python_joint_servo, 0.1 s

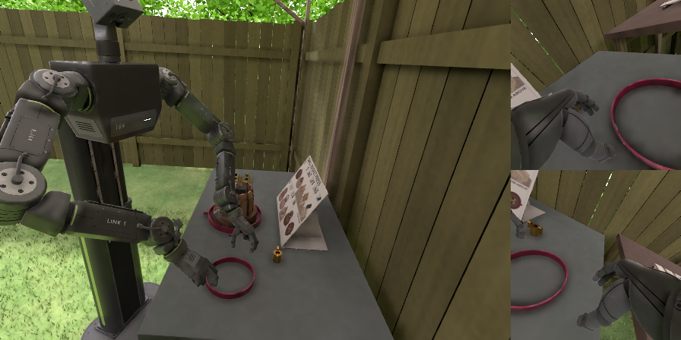R joints 50 50 -94 96 16 -34 84, 487 -180 129, -2 20 -98, 100 10 0, 59, tips 12 3 105, 20 75 105, 5 75 105, -8 33 55, -17 32 50. L joints 45 26 -96 76 3 -40 107, 503 71 57, 3 -26 -97, -100 -9 0, 60, tips 12 -3 104, 20 -75 105, 5 -76 105, -8 -34 55, -18 -33 50. Torso joints 923. Base. Camera 815 -664 715, -33 86 -39, 93 38 5
right.servo_j([0.871, 0.872, -1.643, 1.679, 0.287, -0.592, 1.463])
right.gripper.move(0.059)
right.move_thumb(0.012, 0.003, 0.105)
right.move_index(0.020, 0.075, 0.105)
right.move_middle(0.005, 0.075, 0.105)
right.move_ring(-0.008, 0.033, 0.055)
right.move_little(-0.017, 0.032, 0.050)
left.servo_j([0.780, 0.459, -1.679, 1.319, 0.055, -0.703, 1.870])
left.gripper.move(0.060)
left.move_thumb(0.012, -0.003, 0.104)
left.move_index(0.020, -0.075, 0.105)
left.move_middle(0.005, -0.076, 0.105)
left.move_ring(-0.008, -0.034, 0.055)
left.move_little(-0.018, -0.033, 0.050)
torso.move(0.923)
base.move(0.000, 0.000, 0.000)

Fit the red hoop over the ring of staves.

right.servo_j([0.734, 0.701, -1.551, 1.483, 0.140, -0.615, 1.632])
right.gripper.move(0.060)
right.move_thumb(0.013, 0.003, 0.105)
right.move_middle(0.005, 0.076, 0.105)
right.move_little(-0.018, 0.032, 0.049)
left.servo_j([0.781, 0.460, -1.679, 1.321, 0.054, -0.704, 1.870])
left.gripper.move(0.059)
left.move_thumb(0.013, -0.003, 0.104)
